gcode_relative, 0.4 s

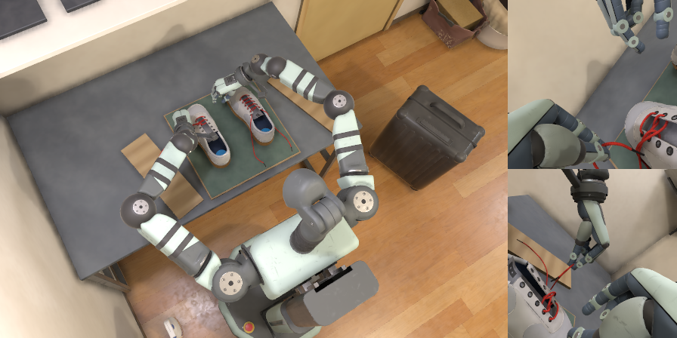R 622 -67 933, 3 30 -95, 24 92 30, 9, tips 12 24 105, 13 54 106, 5 36 63, -8 34 56. L 610 67 908, 18 -11 -98, -96 21 -20, 0, tips 12 -38 105, 14 -46 106, 5 -37 56, -8 -35 50. Base. Camera -30 280 2260, 27 -23 -94, -51 -86 6

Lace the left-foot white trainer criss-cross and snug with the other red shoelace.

T2 G91 G1 X-5.8 Y-2.7 Z3.2 A-6.6 B0.7 C7.0 S0.0
